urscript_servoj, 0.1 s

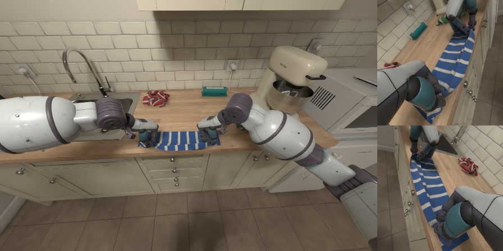R joints 59 47 -41 126 57 -84 15, 578 -135 947, -11 -9 -99, 73 67 -14, 0, tips 22 43 154, 30 63 155, 5 61 154. L joints 111 59 -102 125 65 -53 31, 587 150 949, -9 9 -99, -74 66 13, 0, tips 21 -47 154, 29 -65 156, 6 -65 155. Torso joints 484. Base. Head -5 45. Camera 194 -7 1450, 70 -6 -71, -9 -100 0
servoj([1.0358, 0.8209, -0.7133, 2.1945, 0.9943, -1.4629, 0.2636]) # right
rq_move(255) # right
set_thumb([0.022, 0.043, 0.154]) # right
set_index([0.030, 0.063, 0.155]) # right
set_middle([0.005, 0.061, 0.154]) # right
servoj([1.9293, 1.0373, -1.7854, 2.1840, 1.1413, -0.9239, 0.5446]) # left
rq_move(255) # left
set_thumb([0.021, -0.047, 0.154]) # left
set_index([0.029, -0.065, 0.156]) # left
set_middle([0.006, -0.065, 0.155]) # left
set_torso([0.484])
set_base([0.000, 0.000, 0.0000])
set_head([-0.0860, 0.7854])

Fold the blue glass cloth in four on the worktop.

servoj([1.0401, 0.8173, -0.7103, 2.1726, 0.9933, -1.4353, 0.2462]) # right
set_thumb([0.023, 0.059, 0.149]) # right
set_index([0.029, 0.053, 0.151]) # right
set_middle([0.006, 0.057, 0.152]) # right
servoj([1.9219, 1.0364, -1.7789, 2.1655, 1.1339, -0.8990, 0.5342]) # left
set_thumb([0.022, -0.063, 0.149]) # left
set_index([0.029, -0.053, 0.151]) # left
set_middle([0.006, -0.060, 0.153]) # left
set_torso([0.482])
set_base([0.000, 0.000, -0.0001])
